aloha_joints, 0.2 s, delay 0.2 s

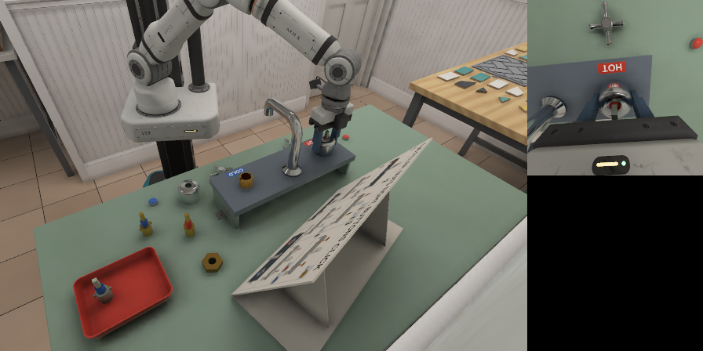R joints -51 42 73 0 65 27, 467 505 920, 0 0 -100, -42 91 0, 55. Torso joints 421. Camera 1096 201 1414, -72 15 -68, 16 99 5
[-0.893, 0.733, 1.268, -0.002, 1.137, 0.464, 0.50, 0.421]

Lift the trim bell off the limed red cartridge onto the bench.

[-0.893, 0.685, 1.182, -0.002, 1.272, 0.464, 0.48, 0.421]
